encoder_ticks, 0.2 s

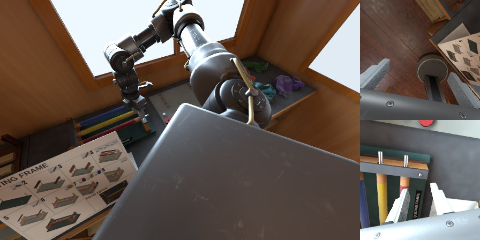R joints 105 52 -123 114 -67 0 72, 455 -375 177, 0 0 -100, -97 23 0, 40. L joints 134 33 -130 94 -76 35 142, 539 334 417, 0 0 -100, 0 -100 0, 110. Torso joints 866. Base. Head -64 53. Camera 83 -67 704, 26 -55 -80, -90 -44 0
3247,2644,651,3346,1282,2053,2868,40,3578,2425,569,3114,1187,2448,3663,110,866,0,0,2048,1318,2647

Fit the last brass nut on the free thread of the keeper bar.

3242,2742,623,3366,1288,2017,2674,40,3578,2425,569,3114,1187,2447,3663,110,866,0,0,2048,1318,2647
